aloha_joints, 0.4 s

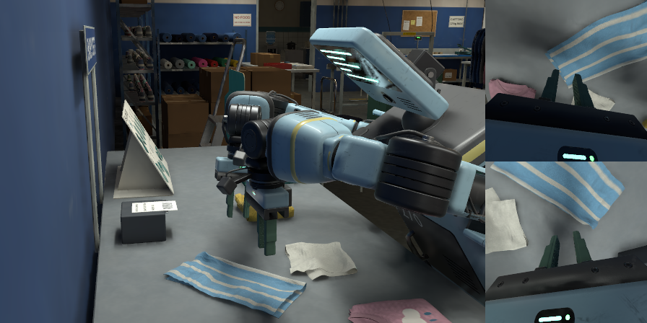R joints 141 32 -93 102 102 -86 -17, 517 -105 121, 9 10 -99, 99 -6 9, 26. L joints 145 27 -98 97 -70 89 73, 504 95 123, -2 -1 -100, 7 -100 1, 26. Torso joints 305. Base. Camera 750 979 515, -21 -95 -24, -98 22 0
[2.528, 0.463, -1.718, 1.699, -1.221, 1.552, 1.273, 0.24, 2.453, 0.559, -1.621, 1.782, 1.784, -1.500, -0.294, 0.24, 0.305, 0.000, 0.000, 0.000]

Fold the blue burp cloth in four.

[2.504, 0.415, -1.738, 1.534, -1.188, 1.544, 1.434, 0.24, 2.472, 0.495, -1.656, 1.755, 1.807, -1.472, 0.017, 0.24, 0.305, 0.000, 0.000, 0.000]
